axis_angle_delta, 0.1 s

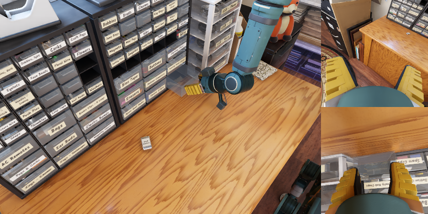R 171 -697 60, -1 -82 -57, 100 -1 0, 57. L 505 35 254, 44 -76 -48, -86 -51 3, 87. Camera 701 -328 658, -45 -48 -75, -70 71 -4

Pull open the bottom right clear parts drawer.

right position: 0.1 2.6 0.0; rotation: 0.90 -0.17 0.41 0.4; gripper: 5.0
left position: 0.0 0.0 0.0; gripper: 8.7
